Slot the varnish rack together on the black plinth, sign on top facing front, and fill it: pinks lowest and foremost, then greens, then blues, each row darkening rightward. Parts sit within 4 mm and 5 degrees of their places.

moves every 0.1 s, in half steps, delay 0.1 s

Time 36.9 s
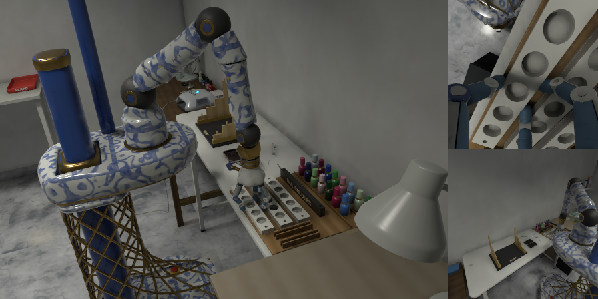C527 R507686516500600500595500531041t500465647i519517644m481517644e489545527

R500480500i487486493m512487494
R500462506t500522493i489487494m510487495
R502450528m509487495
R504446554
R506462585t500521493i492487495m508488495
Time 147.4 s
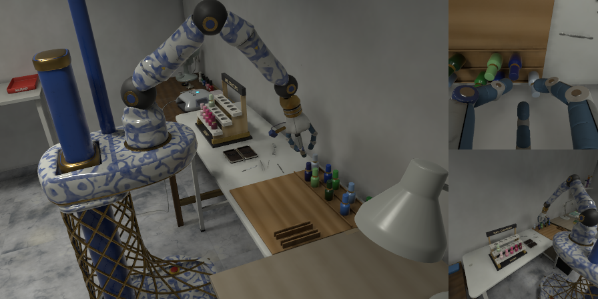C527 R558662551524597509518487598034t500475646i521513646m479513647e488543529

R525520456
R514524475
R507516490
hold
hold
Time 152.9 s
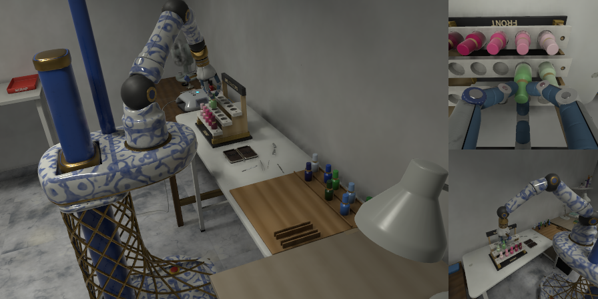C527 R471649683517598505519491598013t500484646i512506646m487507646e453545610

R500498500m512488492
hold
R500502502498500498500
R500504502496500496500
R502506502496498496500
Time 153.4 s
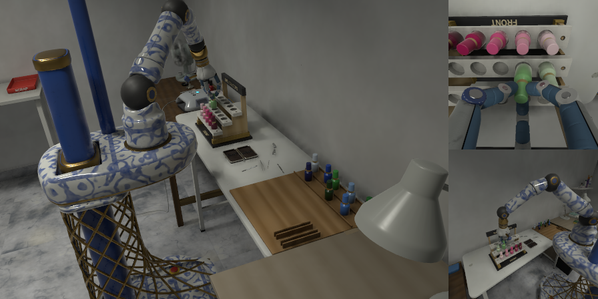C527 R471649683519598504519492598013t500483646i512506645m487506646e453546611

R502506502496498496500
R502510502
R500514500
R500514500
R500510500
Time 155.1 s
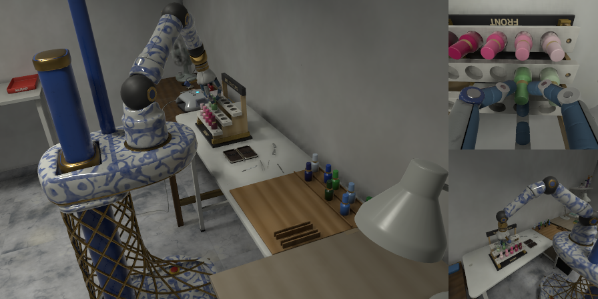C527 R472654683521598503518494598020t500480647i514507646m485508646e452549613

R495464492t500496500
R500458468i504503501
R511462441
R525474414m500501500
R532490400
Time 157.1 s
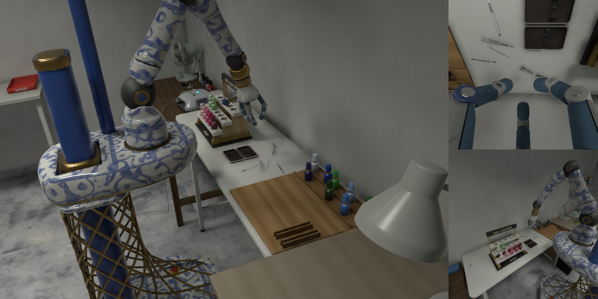C527 R520651601522597505518491598034t500475647i522512647m478512646e470526564

R580516424
R580516422502500496500
R578516420
R574514419
R573514417
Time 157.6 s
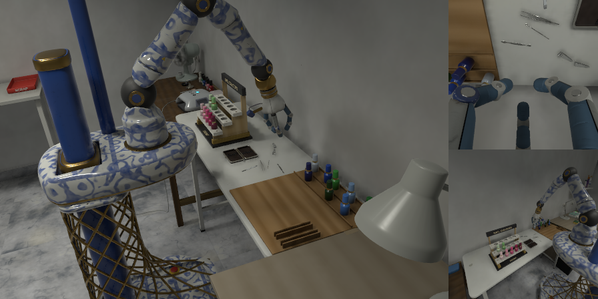C527 R542655581523597506518490598034t500475647i522512647m478512646e482533549

R573516417
R571516415502502496500e531540432
R569516413
R565516411
R563516413
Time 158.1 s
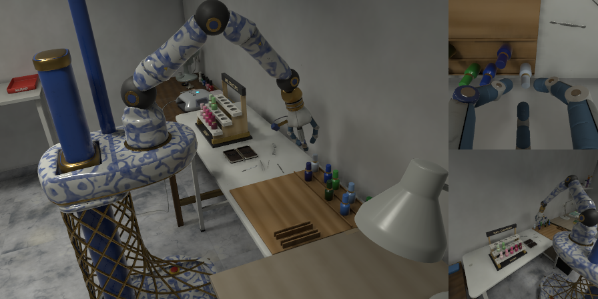C527 R561660558524597507518488598034t500475647i522512647m478512646e490545532

R561516412502500496500
R554514422
R545514433
R531520456
R518526477
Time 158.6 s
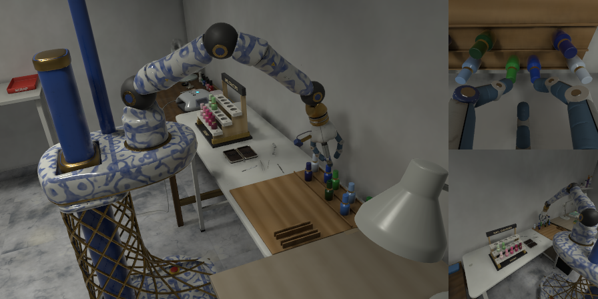C527 R576664538525596508518487597034t500475647i522512647m478512646e494558520

R507516490
R502504498
hold
hold
R502518502t500503500i497499500m502499500
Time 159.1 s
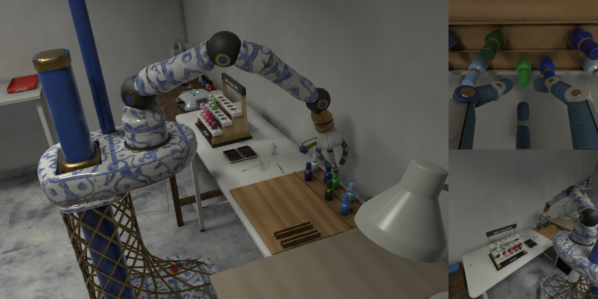C527 R577667536526596508518487597034t500475647i522512647m478512646e495560519

R502534502t500505500i495498500m504498500
R502538502t500505500
R500530502t500505500i496497500m504498500
R500516502t500505500i496497500m504498500
R500504500t500505500i496497500m504498500
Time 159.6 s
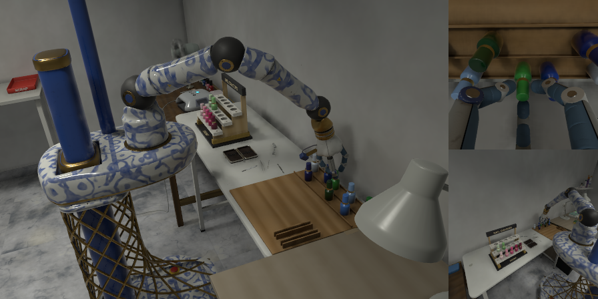C527 R577674537525596508518487597023t500481647i517510647m483510646e498564520

Rt500505500i495497500m504498500
Rt500501500i495497500m500499500
R500496500t500501499i498499499m501499499
R500482500t500505497i494497496m507496496
R500460500t500510495i490495494m512493494
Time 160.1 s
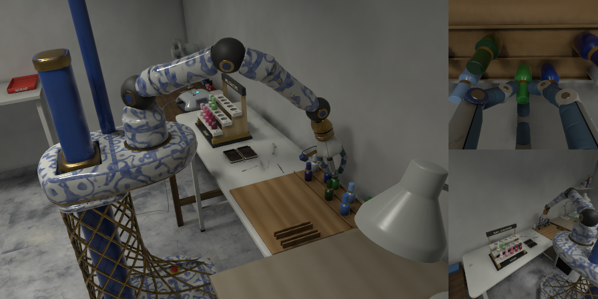C527 R577674537526596508518487597017t500484647i513507647m484509647e497563520

R498434502t500510496i489494494m512493494
R494414506
R480406521t500510495i489493493m512493494
R463412537i488493493
R446434556500500502500t500512495i486492492m514491493
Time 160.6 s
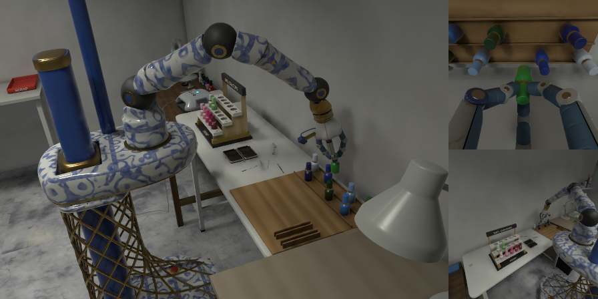C527 R575654540526596508518487597014t500486646i512507646m486509646e489548522

R432456569t500513494i485491491m516490491
R424474576500500504500
R422482580
R422486580500498504500
R422486580
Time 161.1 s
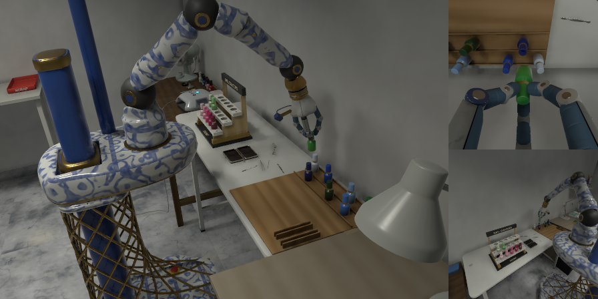C527 R556645558525597507518488598014t500486646i512507646m486509646e479532534

R422486580500500504500
R420486580500500504500
R420486580e463470539
R422484578500500504500
R422486578
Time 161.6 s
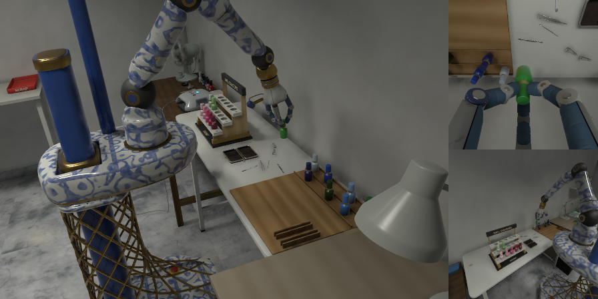C527 R534641579523597507519489598014t500486646i512507646m486509646e468523546

R422486580500500504500
R422486580
R422484578500498504500
R422484578
R424486578500500504500
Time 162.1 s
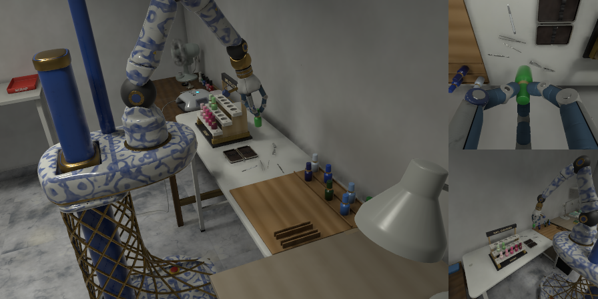C527 R513637600521598506519490598013t500486646i512507646m486509646e458518557

R424486580
R427488585
R431488587500500502500
R435490589500500504500
R439492594
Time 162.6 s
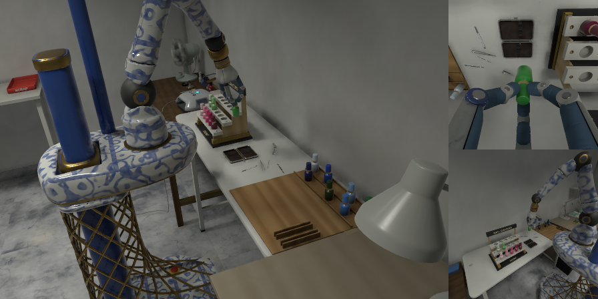C527 R493633622520598505519492598013t500486646i512507646m486509646e453517567

R444494596
R450496598500498502500
R454496601
R460498603502500502500
R464502606
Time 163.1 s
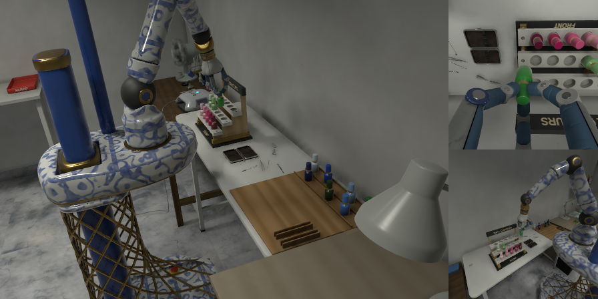C527 R479632648518598504519493598013t500486646i512507646m486509646e456524582

R470516602e519552572
R479532593500500500500
R493552564
R506564533
R511558513
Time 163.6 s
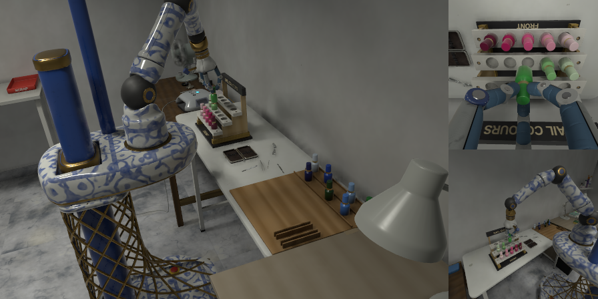C527 R473641671517598503519494598013t500486646i512507646m486509646e460538600

R512544503
R506524500
Rt500511494i488491493m512491493
hold
Rt500509495i491493494m510493495
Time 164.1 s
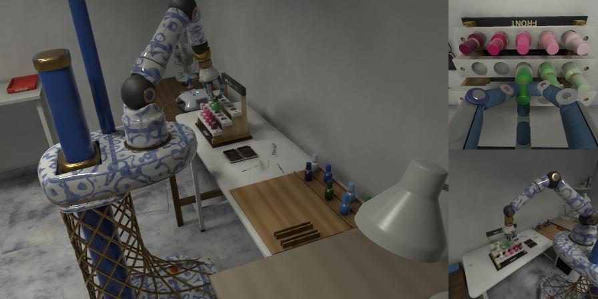C527 R475649672517598504519493598014t500486646i512507646m486509646e461541602

R502500500
R502506500500498500500
R500512500498498498500
R500516500
R500516500
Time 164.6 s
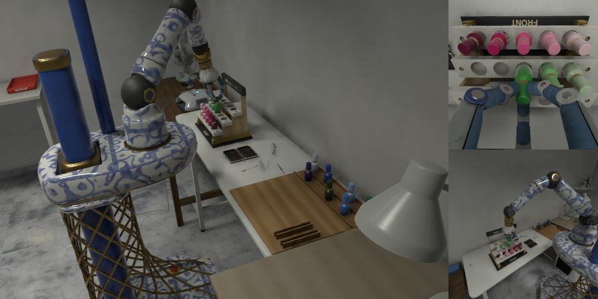C527 R475650672518598503518493598014t500486646i512506646m486508646e461543603

R500514498
R500510500
R500506500
hold
hold
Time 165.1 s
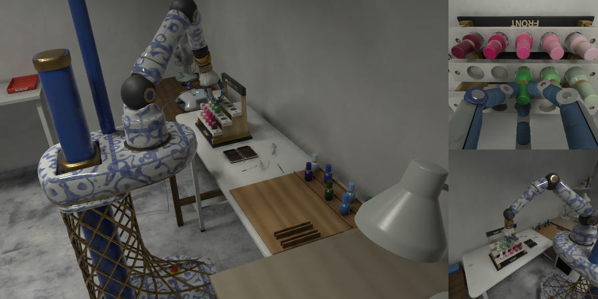C527 R475653672518598503518493598014t500486646i512506646m486508646e461544604

hold
R500502500t500507496i493495496m507495496
R500506500t500503499i497498499m503498499
Rt500499500i501500500m499500500
Rt500499500i501501500m499501500
Rt500498500i502501500m498501500
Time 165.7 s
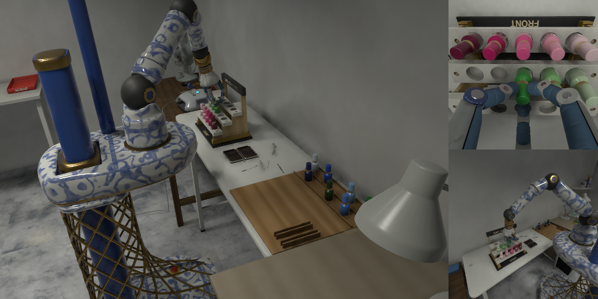C527 R475654672518598504518493598016t500484647i513507646m485509646e461544604

R500500500t500498500i502501500m498501500
R496482498t500494500i506503500m495503500
R495464492t500492500i507504500m494503500
R501456464500500498500i506504500m496502500
R513462437
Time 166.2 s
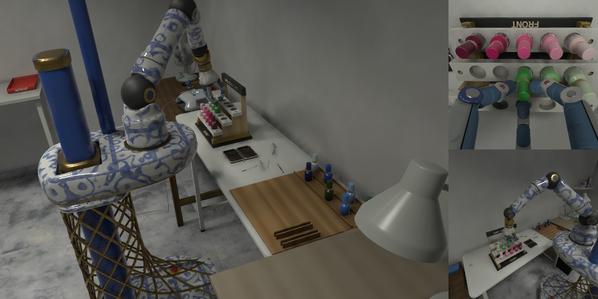C527 R475649671519598504518493598030t500477646i519510646m480512646e460539600

R525476412500500498500
R532492398500500498500
R536498392500500498500
R542500393500500498500
R546502395500500498500
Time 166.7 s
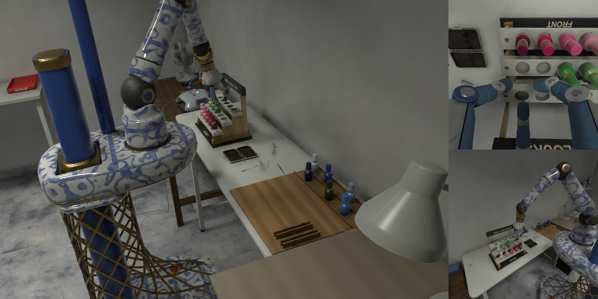C527 R483645646521598505518491598034t500475647i522512646m479512646e459526583

R550504398
R556506402500500498500
R562508404500500496500
R565508407
R571508411500502496500
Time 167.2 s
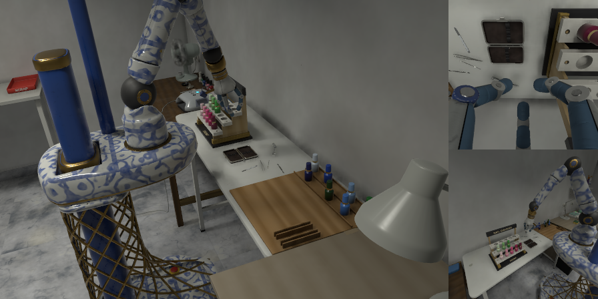C527 R498647619523597506517490598034t500475647i522512646m479512646e460521570

R575510414500500496500
R577512416500500496500e533508456
R577512416500500496500e536510453
R577510416500500496500
R575510415500500496500
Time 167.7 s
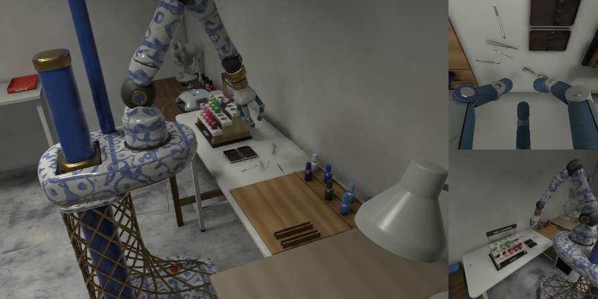C527 R518650596526596507517488598034t500475647i522512646m479512646e469524557

R573512415500502496500
R573512413500502494500
R573512413502500494500
R571512411502500494500
R569512409
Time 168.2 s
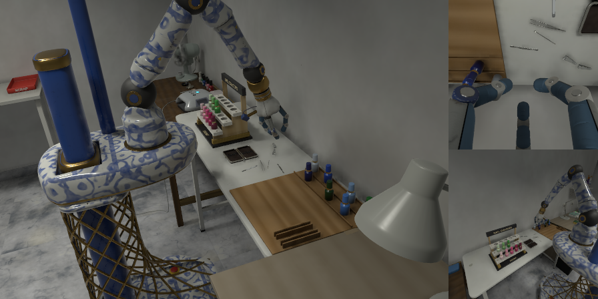C527 R538653574529595509517486598034t500475647i522512646m479512646e477530541

R569510409500500496500
R567510409500500494500
R565512409500500494500
R565512409502500494500
R565512407502502494500
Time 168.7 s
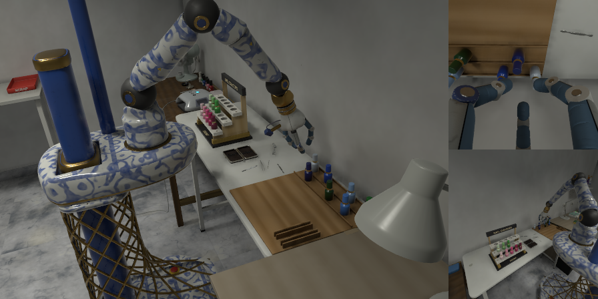C527 R556657550532594510516484597034t500475647i522512646m479512646e483541520

R564512405502502494500
R561514406500500494500
R560514404500500494500e503566434
R560512404502500494500
R558512402502502494500
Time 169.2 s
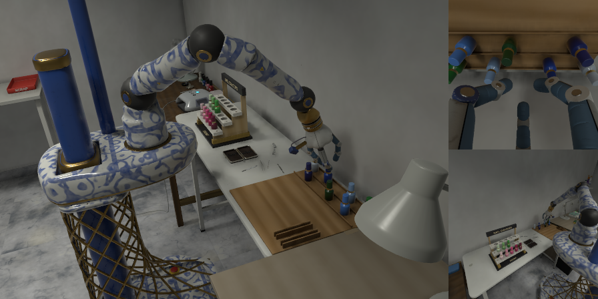C527 R573660525536593512515482597034t500475647i522512646m479512646e484559502

R558514404501502492500
R555514408501500492500
R551510416500500494500
R542512427500500496500
R528518452500502496500
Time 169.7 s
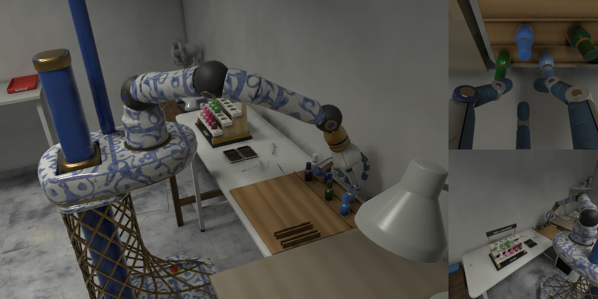C527 R588664500540591514515479597034t500475647i522512646m479512646e487578495

R516524475
R509516491
hold
hold
hold
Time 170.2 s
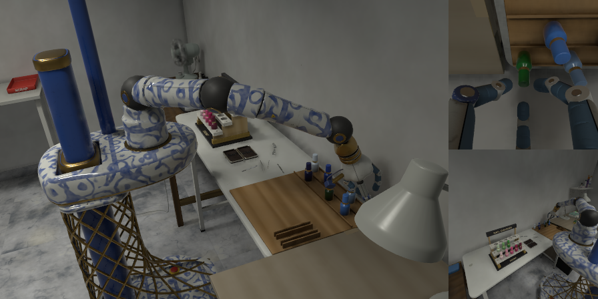C527 R592667495541590514515478597034t500475647i522512646m479512646e489583495

hold
R504516502t500503500i498499500m502499500
R508532505t500505500i496498500m504498500
R506538504
R502528502t500505500i496498500m504498500
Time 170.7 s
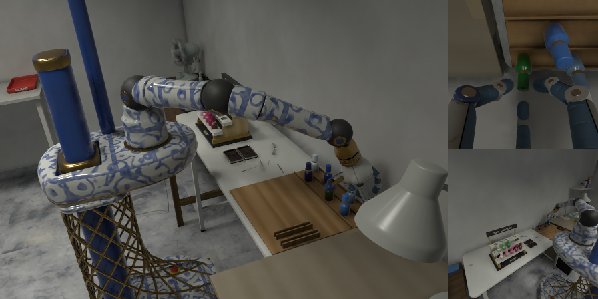C527 R593672496541590514515478596028t500478647i519511646m481511646e490588497

R500516502t500505500i496498500m504498500
Rt500505500i496498500m504498500
R500500500t500505500i496498500m504497500
Rt500499500i496498500m499500500
R500496500
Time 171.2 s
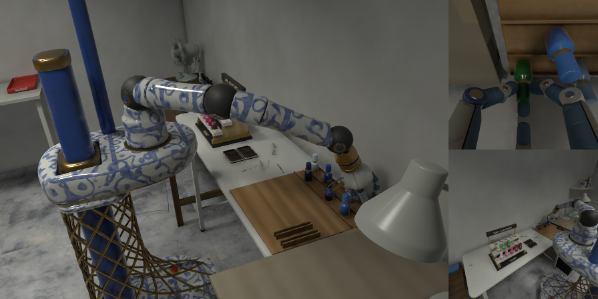C527 R593675496542590514515479597018t500484647i514508646m485510647e491589497

R500480500t500503499i498499499m504497498
R500460500t500509497i494496496m510494496
R498432504t500510496i492495495m511493495
R493414512t500506498i494497497m507496497
R481412535t500504499i495497498m505497498
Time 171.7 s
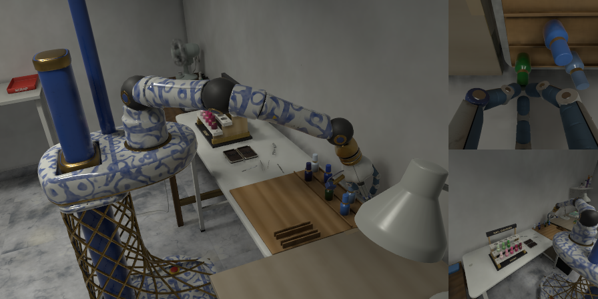C527 R592664496542590513515479597002t500491644i508504643m492504643e489579496

R465426560500498502500t500499503i502501504m498501504e470416496
R452452581t500500502m499501503
R445478592500500504500t500501502i500500503m500500503
R440492598t500504501i497498501m503498501
R440496600500498504500t500504500i495497500m504498500
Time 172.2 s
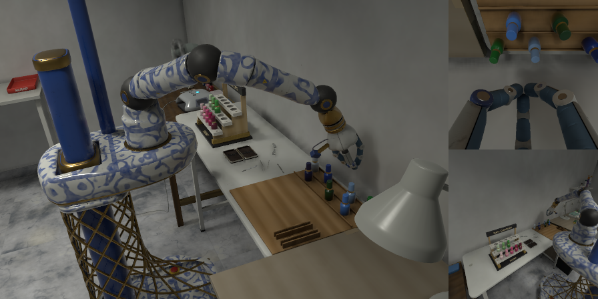C527 R581650515541591512515480597003t500492647i509505647m492505647e482556500

R438496598500498504500t500503499i496498498m504498498
R438496598t500505497i494496496m506496496
R436496595500500504500i494496496m506496496
R436496595500498506500t500505498m506496497
R435496593
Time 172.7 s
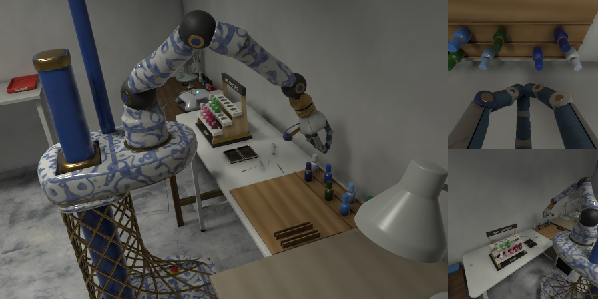C527 R564649540539592512516481597000t500493647i507504647m493504647e479539516

R435496593500500504500
R433496593500500504500
R433496593500500504500
R431496591500500504500
R429496589500500504500
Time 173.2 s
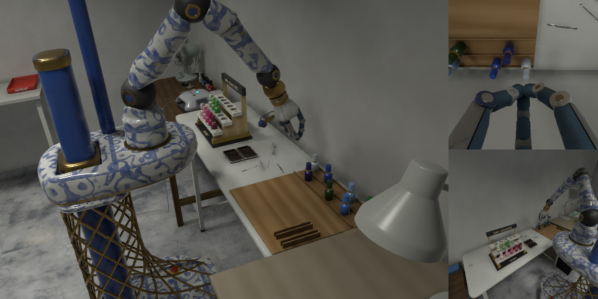C527 R546648565536593511516482597000t500493647i507504647m493504647e474527538

R427496589500498504500e473474570
R427496589498498504500i494497497m505497497e469478568
R427496587498500504500
R425496586
R425496586500500504500i495497497
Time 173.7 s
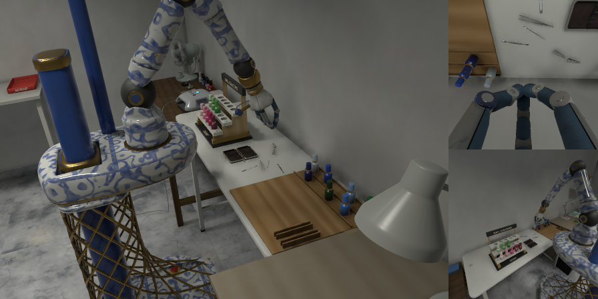C527 R526647588534594510516484597000t500493647i507504647m493504647e464521558

R423498584t500504498
R421498582
R421496584500500502500
R423496586500500504500m505497497
R427498587
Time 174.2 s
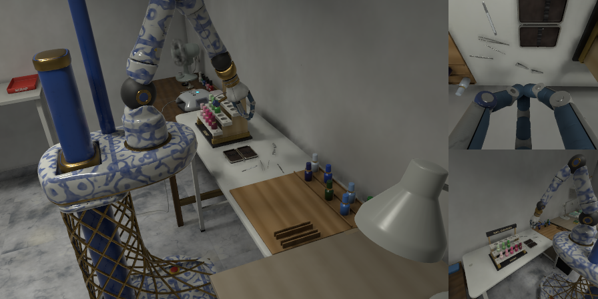C527 R505646610533594509517485597000t500493647i507504647m493504647e455519571

R431498591
R435498593500500502500
R440500596500500504500
R446500600
R452498603500498502500
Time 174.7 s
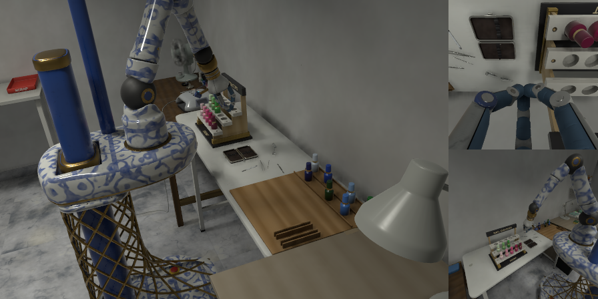C527 R488646635530595508517486597000t500493647i507504647m493504647e452523583

R456498601500498502500
R465500592500500502500
R474502578
R490512555502500502500
R504520530
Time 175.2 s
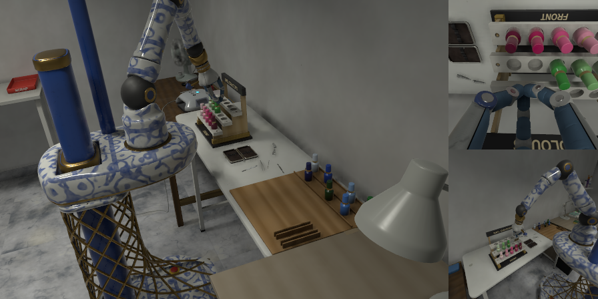C527 R478646659529595507517487598000t500493647i507504647m493504647e453531596

R509514513
R504504502t500503497m505498497
hold
Rt500503498
R502500496i495498498
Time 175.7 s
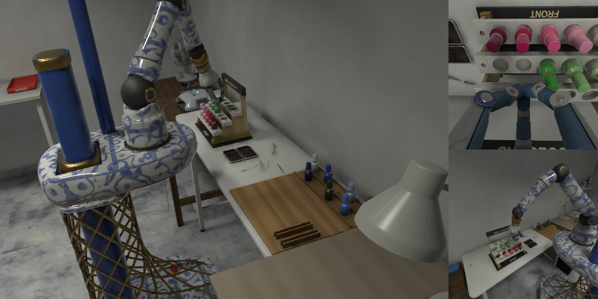C527 R479648662529595508517487598000t500493646i507504647m494504647e454533597

R505498484500502500500t500498500i500501499m499501499
R509496465502504500500t500488500i509506500m491506500
R517496439504506500500t500482500i515509500m485509500e503474464
R524498418504510500500t500484500e502470454
R533500404504512500500
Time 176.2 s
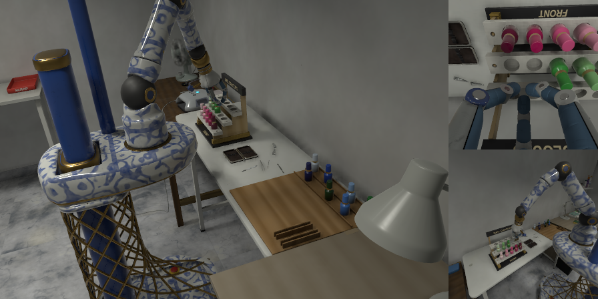C527 R482648652529595509521485597022t500480647i516510647m484510646e454528590

R538502399504512500500t500497500
R544504399504512500500
R552504402504514500500t500501500i500499500m499499500
R558504404504514502500m500499500
R561506406502514502500
